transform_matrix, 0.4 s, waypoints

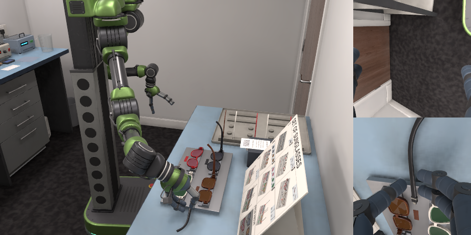R 426 -820 943, 31 16 -94, -94 19 -28, 13, tips 0 -15 146, 12 15 147, -12 14 147. L 234 192 821, 51 -16 -84, -82 20 -53, 126, tips 0 75 145, 12 -74 147, -12 -74 147. Base. Camera 461 -1624 1652, -7 89 -44, 100 7 -2
right matrix: -0.137 -0.942 0.308 0.426 -0.969 0.192 0.158 -0.820 -0.208 -0.276 -0.938 0.943; gripper: 0.013; thumb: 0.000 -0.015 0.146; index: 0.012 0.015 0.147; middle: -0.012 0.014 0.147
left matrix: -0.255 -0.821 0.510 0.234 -0.966 0.199 -0.163 0.192 0.033 -0.535 -0.844 0.821; gripper: 0.126; thumb: 0.000 0.075 0.145; index: 0.012 -0.074 0.147; middle: -0.012 -0.074 0.147
base: 0.000 0.000 0.000

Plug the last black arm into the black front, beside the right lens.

right matrix: -0.141 -0.947 0.289 0.433 -0.966 0.195 0.167 -0.817 -0.215 -0.256 -0.942 0.922; thumb: 0.000 -0.016 0.146; index: 0.012 0.014 0.147; middle: -0.012 0.015 0.147
left matrix: -0.255 -0.821 0.511 0.234 -0.966 0.199 -0.163 0.192 0.033 -0.536 -0.844 0.821
